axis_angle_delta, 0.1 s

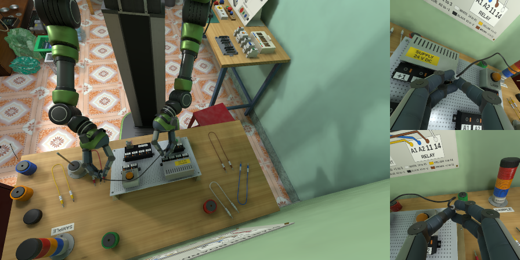R 527 -96 160, 91 24 -34, 23 -97 -6, 0, tips 0 -8 145, 12 7 146, -12 -1 143. L 447 112 131, 90 -3 -43, 14 -92 37, 0, tips 0 6 144, 12 -9 147, -12 -1 143. Base. Camera 733 119 801, -49 16 -86, 9 99 13

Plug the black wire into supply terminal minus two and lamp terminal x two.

right thumb: 0.0 1.3 -0.6; index: 0.0 -2.0 -1.1; middle: 0.0 -0.5 -0.3
left position: 0.1 0.0 -0.2; rotation: 0.81 -0.56 0.16 0.1; thumb: 0.0 -1.3 -0.6; index: 0.0 2.2 -1.2; middle: 0.0 0.7 -0.3
base: 0.0 0.0 0.0
